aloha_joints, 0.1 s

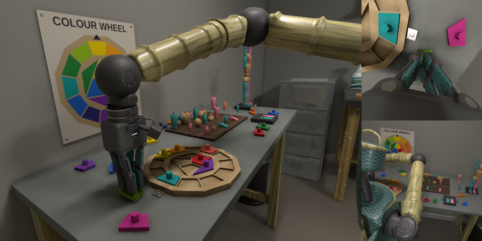R joints 107 -18 78 87 -73 -74 -99, 482 435 39, 0 0 -100, -35 94 0, 8. Torso joints 511. Base. Camera 62 570 297, 80 -53 -27, -56 -83 -4
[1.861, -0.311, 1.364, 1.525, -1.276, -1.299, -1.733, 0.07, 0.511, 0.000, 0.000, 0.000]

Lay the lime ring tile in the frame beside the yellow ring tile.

[1.877, -0.296, 1.386, 1.529, -1.261, -1.319, -1.698, 0.00, 0.512, 0.000, 0.000, 0.000]
